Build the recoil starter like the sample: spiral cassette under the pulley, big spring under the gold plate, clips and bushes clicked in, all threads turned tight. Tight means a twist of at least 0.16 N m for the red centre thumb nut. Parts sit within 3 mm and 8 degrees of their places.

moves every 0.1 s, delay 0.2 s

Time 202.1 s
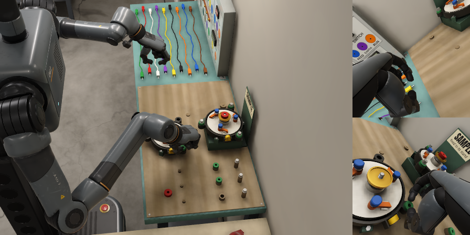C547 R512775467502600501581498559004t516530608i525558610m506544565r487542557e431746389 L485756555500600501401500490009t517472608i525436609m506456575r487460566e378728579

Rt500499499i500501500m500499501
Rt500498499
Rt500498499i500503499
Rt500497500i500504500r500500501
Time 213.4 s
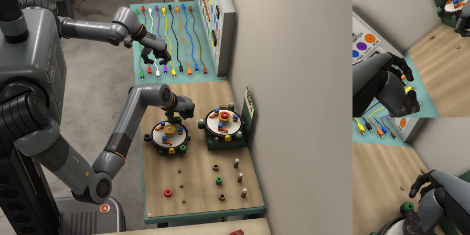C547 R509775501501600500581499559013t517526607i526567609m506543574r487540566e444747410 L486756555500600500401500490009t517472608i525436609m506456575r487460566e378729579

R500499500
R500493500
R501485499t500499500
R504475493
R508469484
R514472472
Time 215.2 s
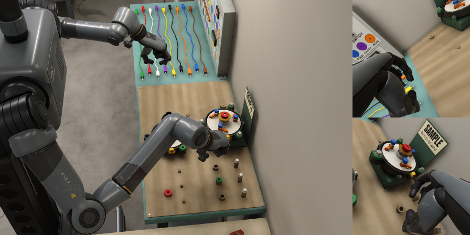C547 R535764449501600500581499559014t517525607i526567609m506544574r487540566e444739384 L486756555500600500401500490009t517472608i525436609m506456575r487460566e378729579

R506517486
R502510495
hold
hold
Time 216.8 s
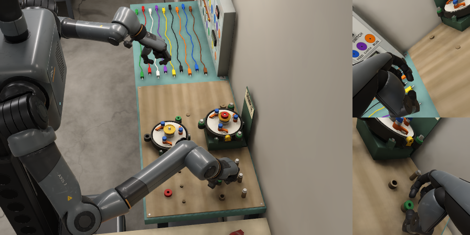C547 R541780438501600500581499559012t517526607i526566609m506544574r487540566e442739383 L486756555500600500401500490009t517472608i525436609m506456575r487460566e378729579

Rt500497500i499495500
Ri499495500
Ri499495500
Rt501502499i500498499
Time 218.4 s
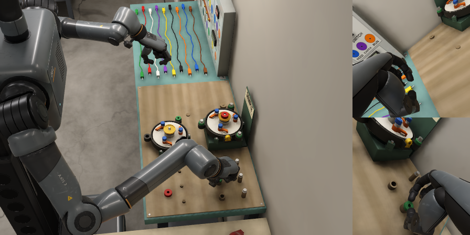C547 R541778438501600500581499559005t516529608i525557609m506544569r487542561e442739382 L486756555500600500401500490009t517472608i525436609m506456575r487460566e378729579

R470472521500489500500
R462479528500486501500t503511495i499489494m500500499
R458486530500484501500
R457490531500484501500t503513494i499488493m500500498r500501499
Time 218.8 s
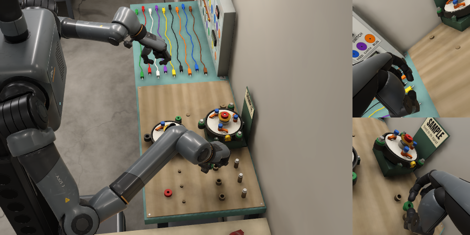C547 R532766445502600500573499568005t516529608i525557609m506544568r487541559e442737379 L486756555500600500401500490009t517472608i525436609m506456575r487460566e378729579

R457493532500484500500
R456496532500483500500t503514493i499487492m500501498r500501499
R456499532500483501500
R456501531500483501500t504515492i499486491r500500499
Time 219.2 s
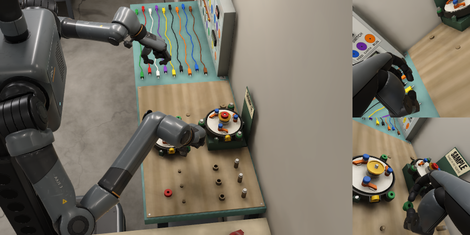C547 R513762458502600499555499583005t516529608i525557609m506544566r487542558e438738378 L486756555500600500401500490009t517472608i525436609m506456575r487460566e378729579

R457503531501484501500
R457506531501484501500
R459510530500485500500
R464514526500487500500
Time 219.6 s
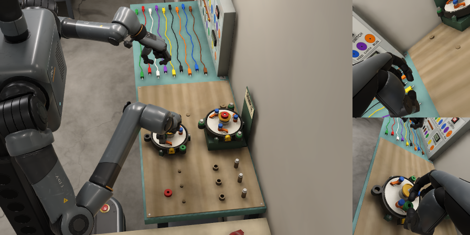C547 R494763472501600500533500594005t516529608i525557609m506545565r486542558e437739379 L486756555500600500401500490009t517472608i525436609m506456575r487460566e378729579

R476517518500491501500
R488517509500495501500
R496511503
R499504500501499500500
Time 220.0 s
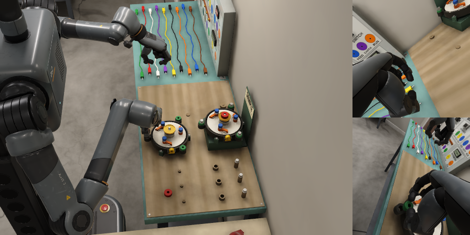C547 R482768481501600499518500598005t516529608i525557609m506545565r486542557e436741382 L486756555500600500401500490009t517472608i525436609m506456575r487460566e378729579

hold
hold
R501500500
R502501500
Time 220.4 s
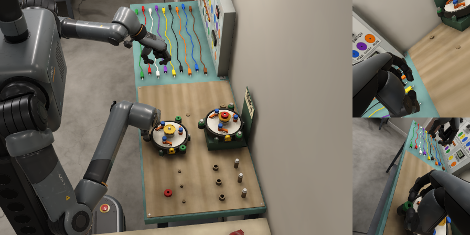C547 R481771482501600500515500599005t516529608i525557609m506545565r487542557e435742382 L486756555500600500401500490009t517472608i525436609m506456575r487460566e378729579

R502504500
R501506500
R499505500
R499502500
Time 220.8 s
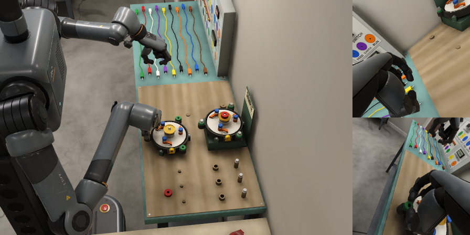C547 R481772482501600500515500599005t516529608i525557609m506545565r486542557e435742382 L486756555500600500401500490009t517472608i525436609m506456575r487460566e378729579

hold
hold
R500502500t505524486i498479484
R500505500t506526484i498477482
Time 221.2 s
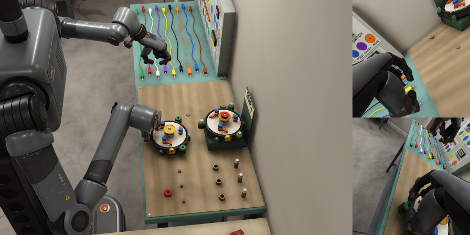C547 R481773482501600500515500599005t516529608i525557609m506545565r486542557e435742382 L486756555500600500401500490009t517472608i525436609m506456575r487460566e378729579

R500505500t506528483i498475481
R500503500t507529482
R500503500i498474479
R500505499
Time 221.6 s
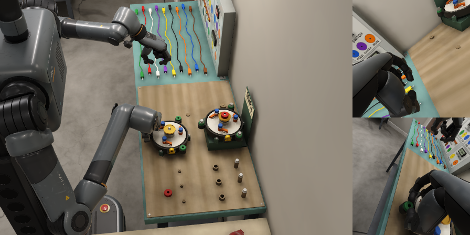C547 R481775482501600500515500599005t516530608i525557610m506545565r486542557e434742382 L486756555500600500401500490009t517472608i525436609m506456575r487460566e378729579

R500507499t507530480i498473477
R500510499
R500512499
R500514499t507531480i498472476
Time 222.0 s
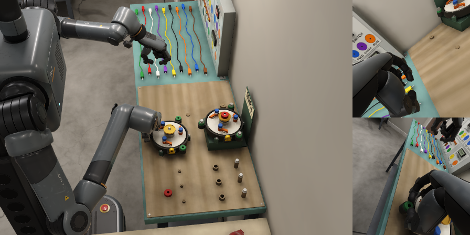C547 R481775482501600501515499599005t516530608i525557610m506545565r486542557e434742382 L486756555500600501401500490009t517472608i525436609m506456575r487460566e378728579

R500517499
R500518500t507532479i498471475m500500499
R500518500
hold
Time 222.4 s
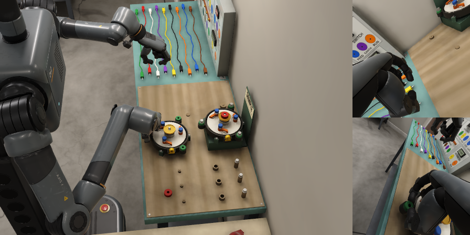C547 R481775482502600501515499599005t516530608i525558610m506545565r486542557e434742382 L486756555500600501401500490009t517472608i525436609m506456575r487460566e378728579

hold
hold
R500508500
R500500500t506526486i498476484r500500499
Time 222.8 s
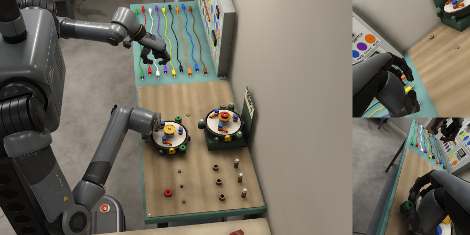C547 R481775482502600501515499599005t514530607i525558608m506545564r486542557e434742382 L486756555500600501401500490009t517472608i525436609m506456575r487460566e378729579

R500499500t502509496i499491495
Rt500499499i500501499r500500501
Rt500499499i500502499r500500501
R500499500t500498499i500503499
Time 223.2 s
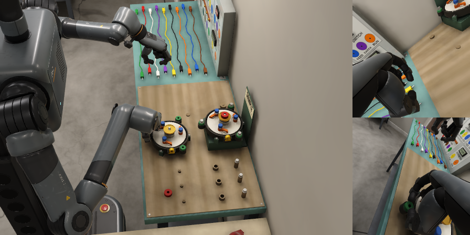C547 R481775482501600500515500599005t514530609i525557609m506545564r486542557e435742382 L486756555500600500401500490009t517472608i525436609m506456575r487460566e378729579

Rt500497500i500504500m500500501
Rt502495500i501507501m500499505r500499504
Rt502497500m500498507r500498506
Rt502499500m500499507r500498507
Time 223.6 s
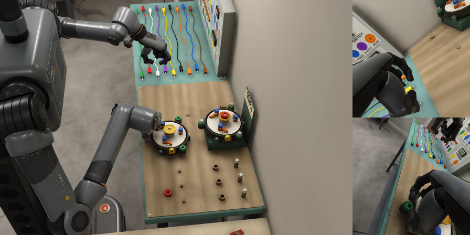C547 R481775482501600500515500599009t514527607i525561608m506545564r487542558e434742382 L486756555500600500401500490009t517472608i525436609m506456575r487460566e378729579

Ri500502500m500500506r500499505
Rt501501500
hold
Rm500500501r500500501
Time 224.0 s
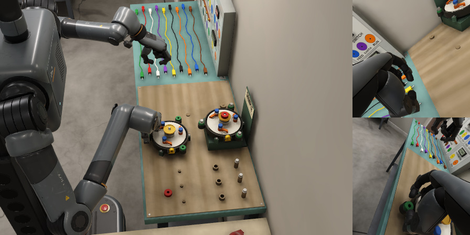C547 R481775482501600500515500599013t516525607i526566609m506543572r487540565e434742382 L486756555500600500401500490009t517472608i525436609m506456575r487460566e378729579

Rm500500501
hold
R500499500
R500494500
R502487499500501500500t501503500i500498500
R511480496500505500500t501506499i500494498m500500499r500500499
R523477492500510500500t500502500i500498500m500500501r500500501
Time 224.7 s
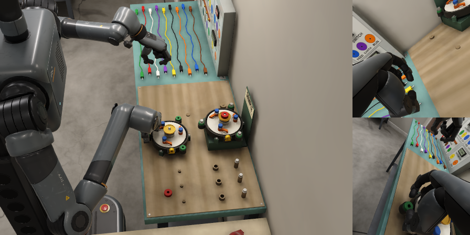C547 R481774482501600500515500599012t517526607i526567609m506544575r487540567e435742382 L486756555500600500401500490009t517472608i525436609m506456575r487460566e378729579

R535480487500515500500t501505498i500494497m500500499r500500499e507499504
R542485484500518500500t501512495i499489494m500500497r500500497e507500506
R545489483500519500500t499498501i500502501m500501500r500500501
R545491484500520500500t499495502m500500501r500500501
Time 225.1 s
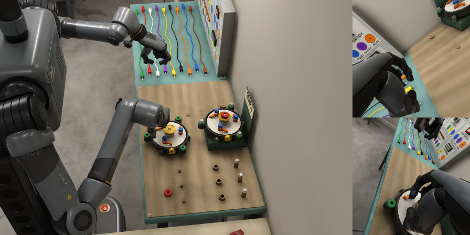C547 R490765479501600500529499596006t518530607i525562608m506544575r487540567e438741383 L486756555500600500401500490009t517472608i525436609m506456575r487460566e378728579

R545494484499520500500m500500502
R545496483499519499500
R545497484500519499500
R545499484500520499500
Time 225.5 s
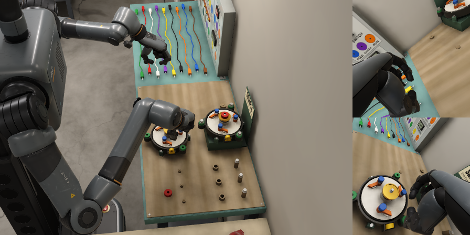C547 R509761471500600500555500583007t517530607i525564609m506544574r487540567e442740386 L486756555500600500401500490009t517472608i525436609m506456575r487460566e378729579

R545500483500520499500
R546502483500520499500
R545504484500519499500
R545506484499519499500
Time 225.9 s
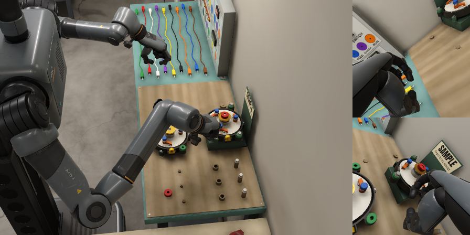C547 R529760464501600500577499564009t517529607i526564609m506544575r487540566e448739390 L486756555500600500401500490009t517472608i525436609m506456575r487460566e378729579

R544509484499519499500
R539513486500517499500
R527517490500512499500
R515518495500507499500
